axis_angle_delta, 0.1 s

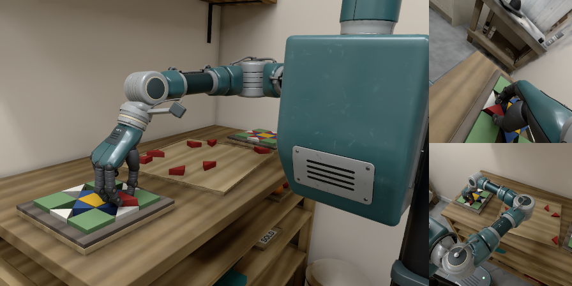R 420 161 53, 3 -13 -99, -13 98 -14, 19, tips 15 29 125, 24 64 125, 6 64 125, -9 41 61, -21 40 55. Base. Camera -108 495 330, 64 -73 -26, -74 -67 5

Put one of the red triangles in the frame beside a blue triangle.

position: 0.0 -0.2 -0.3; rotation: 0.99 0.13 0.03 5.1; gripper: 0.4; thumb: 0.1 0.6 -0.2; index: 0.0 -0.3 0.0; middle: 0.0 -0.3 -0.1; ring: 0.0 0.0 0.0; little: 0.0 0.0 0.0
base: 0.0 0.0 0.0
